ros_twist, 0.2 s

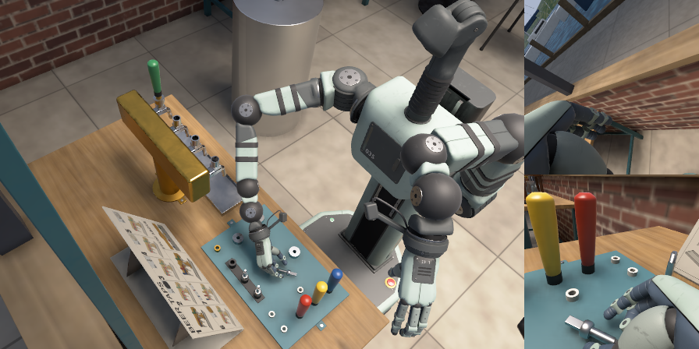R 436 7 22, -43 57 -70, 80 60 0, 17, tips 12 19 105, 13 61 105, 5 36 62, -8 34 55. L 498 302 542, 1 0 -100, -66 -75 -1, 81, tips 13 10 103, 18 -89 104, 3 -89 105, -11 -90 102. Base. Camera 862 337 1237, -39 -43 -81, -80 60 7

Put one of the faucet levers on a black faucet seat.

right_twist: {linear: {x: -0.005, y: -0.002, z: -0.029}, angular: {x: 0.00, y: 0.00, z: 0.00}}
right_gripper: {position: 0.016}
right_thumb: {thumb_x: 0.000, thumb_y: 0.022, thumb_z: 0.000}
right_index: {index_x: 0.000, index_y: -0.016, index_z: 0.000}
right_middle: {middle_x: 0.000, middle_y: 0.005, middle_z: 0.000}
right_ring: {ring_x: 0.000, ring_y: 0.000, ring_z: 0.000}
left_twist: {linear: {x: 0.000, y: 0.000, z: 0.000}, angular: {x: 0.00, y: 0.00, z: 0.00}}
left_gripper: {position: 0.081}
left_thumb: {thumb_x: 0.000, thumb_y: 0.000, thumb_z: 0.000}
left_index: {index_x: 0.000, index_y: 0.000, index_z: 0.000}
left_middle: {middle_x: 0.000, middle_y: 0.000, middle_z: 0.000}
left_ring: {ring_x: 0.000, ring_y: 0.000, ring_z: 0.000}
cmd_vel: {linear: {x: 0.000, y: 0.000}, angular: {z: 0.00}}
